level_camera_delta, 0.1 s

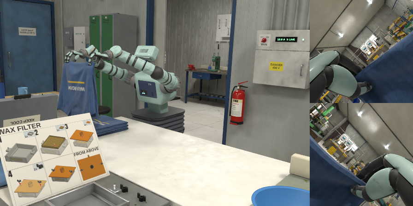R -551 130 1954, -44 75 -49, -50 -66 -56, 4, tips 14 32 104, 19 48 105, 3 49 105. L -375 130 1799, -43 76 -48, 51 65 57, 4, tips 14 -32 104, 17 -49 105, 4 -48 105. Base. Camera 1386, 1 19 98, 100 -3 0

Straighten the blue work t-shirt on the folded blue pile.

R491500491492500507496t501517493i498488495m500495498 L492500490492500507496t501483493i500513495m500506497 B500500500
